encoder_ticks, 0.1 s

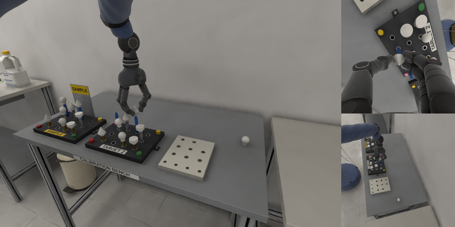R joints -39 133 36 117 -64 24 0, 667 -369 137, -1 2 -100, -87 50 2, 22, tips 0 -23 176, 15 21 178, -15 21 178. Torso joints 604. Base. Camera 101 -799 462, 81 38 -45, 42 -91 -2
1607,3567,2461,3380,1320,2324,2048,22,0,-23,176,15,21,178,-15,21,178,604,0,0,2048

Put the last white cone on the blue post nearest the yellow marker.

1606,3562,2460,3381,1323,2321,2048,7,0,-16,174,15,17,176,-15,14,177,604,0,0,2048
